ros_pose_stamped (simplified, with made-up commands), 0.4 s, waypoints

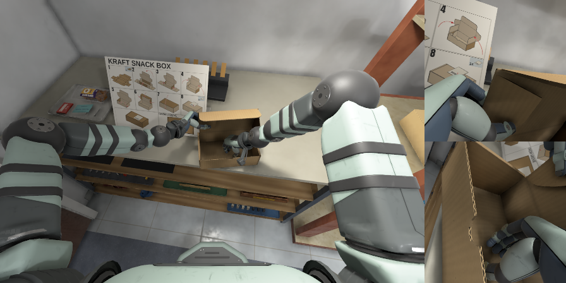R 520 -78 15, -4 -3 -100, 69 72 -5, 23, tips 13 21 104, 18 57 106, 3 57 106, -10 58 102. L 591 16 129, 10 -90 -42, -99 -11 0, 6, tips 12 -18 104, 17 -35 103, 4 -37 105, -10 -43 101. Base. Head 0 55. Camera 125 0 669, 57 0 -82, 0 -100 0
right_pose: {position: {x: 0.5205, y: -0.0779, z: 0.0152}, orientation: {x: -0.371, y: -0.928, z: 0.022, w: 0.012}}
right_gripper: {position: 0.0232}
right_thumb: {thumb_x: 0.0126, thumb_y: 0.0213, thumb_z: 0.1041}
right_index: {index_x: 0.0178, index_y: 0.0573, index_z: 0.1057}
right_middle: {middle_x: 0.0033, middle_y: 0.0568, middle_z: 0.1055}
right_ring: {ring_x: -0.0104, ring_y: 0.0579, ring_z: 0.1020}
left_pose: {position: {x: 0.5912, y: 0.0164, z: 0.1291}, orientation: {x: 0.628, y: -0.563, z: 0.400, w: 0.358}}
left_gripper: {position: 0.0060}
left_thumb: {thumb_x: 0.0124, thumb_y: -0.0176, thumb_z: 0.1042}
left_index: {index_x: 0.0171, index_y: -0.0354, index_z: 0.1030}
left_middle: {middle_x: 0.0036, middle_y: -0.0370, middle_z: 0.1053}
left_ring: {ring_x: -0.0104, ring_y: -0.0432, ring_z: 0.1015}
base: {forward: 0.0000, left: 0.0000, turn_left: 0.000}
head: {pan: -0.002, tilt: 0.962}

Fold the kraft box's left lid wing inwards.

right_pose: {position: {x: 0.5171, y: -0.0795, z: 0.0066}, orientation: {x: -0.370, y: -0.928, z: 0.031, w: 0.017}}
right_gripper: {position: 0.0282}
right_thumb: {thumb_x: 0.0118, thumb_y: 0.0214, thumb_z: 0.1043}
right_index: {index_x: 0.0184, index_y: 0.0653, index_z: 0.1065}
right_middle: {middle_x: 0.0033, middle_y: 0.0583, middle_z: 0.1063}
right_ring: {ring_x: -0.0104, ring_y: 0.0577, ring_z: 0.1018}
left_pose: {position: {x: 0.5877, y: 0.0324, z: 0.1280}, orientation: {x: 0.629, y: -0.562, z: 0.400, w: 0.359}}
left_gripper: {position: 0.0114}
left_thumb: {thumb_x: 0.0123, thumb_y: -0.0128, thumb_z: 0.1043}
left_index: {index_x: 0.0171, index_y: -0.0391, index_z: 0.1044}
left_middle: {middle_x: 0.0035, middle_y: -0.0406, middle_z: 0.1047}
left_ring: {ring_x: -0.0104, ring_y: -0.0461, ring_z: 0.1014}
